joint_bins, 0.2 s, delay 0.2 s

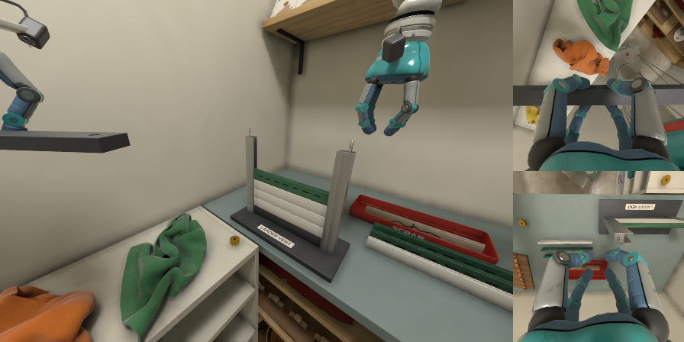R joints 110 76 -106 107 112 -74 54, 439 -311 326, 1 2 -100, 99 -15 1, 28, tips 0 -21 123, 20 0 123, 0 21 123, -21 0 123. L joints 86 65 -64 119 -77 94 9, 383 217 338, 0 -1 -100, 44 -90 1, 37, tips 0 25 122, 25 0 122, 0 -25 122, -24 0 122. Torso joints 511. Base. Head -12 21. Camera 167 -19 364, 91 -19 -36, -20 -98 0

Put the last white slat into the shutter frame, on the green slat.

112 140 122 137 112 143 124 57 128 128 128 128 128 128 128 128 128 128 128 128 128 128 128 128 128 128 128 44 128 128 128 128 128 128 128 128 128 128 128 128 128 128 128 128 128 128
